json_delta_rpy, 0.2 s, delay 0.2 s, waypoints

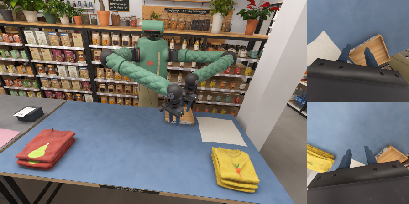R 935 -10 189, -7 14 -99, -87 -50 -1, 40. L 789 112 189, 0 -7 -100, -86 -51 4, 43. Base. Camera 1597 -281 711, -85 18 -49, 18 98 5

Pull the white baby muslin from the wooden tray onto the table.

{"right": {"position": {"x": -6.4, "y": 66.5, "z": -9.5}, "rotation": {"roll": -0.7, "pitch": -0.9, "yaw": 5.5}}, "left": {"position": {"x": -42.6, "y": 59.2, "z": -9.2}, "rotation": {"roll": 1.6, "pitch": -0.1, "yaw": 9.8}, "grip": 0.36}, "base": {"forward": -0.3, "left": 0.9, "turn_left": 0.0}}
